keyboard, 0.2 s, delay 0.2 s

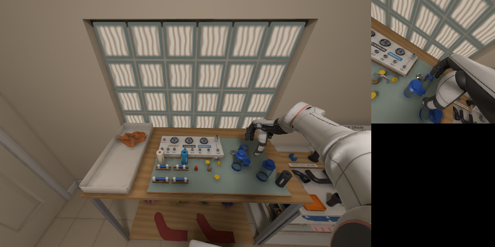R 347 479 484, -4 100 2, 8 -2 100, 83, tips 21 13 177, 34 117 178, 9 117 178, -14 57 94, -30 55 84. Base. Camera 697, 0 58 81, 100 0 0

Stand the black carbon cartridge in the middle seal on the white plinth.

> d32 f5 s20 k1 e3 x14 thumb 0 1 0 index 0 -3 0 middle 0 -3 0
